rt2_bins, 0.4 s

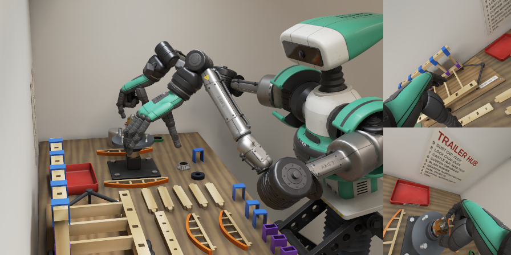R 567 -310 1042, 1 0 -100, 85 -52 0, 29, tips 15 16 124, 15 77 125, 6 44 74, -10 40 67, -22 39 60. L 583 110 1094, 0 0 -100, -100 0 0, 96, tips 15 12 123, 21 -106 124, 4 -106 125, -13 -107 122, -28 -104 102. Base. Camera 819 1328 1541, -25 -92 -31, -97 25 2

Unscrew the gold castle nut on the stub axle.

0 128 128 124 128 128 128 190 128 131 128 128 124 128 128 128 128 128 128 128 128 128 128 128 128 128 128 128 128 0 128 128 128 128 128 128 128 128 128 128 128 128 128 128 128 128 128 128
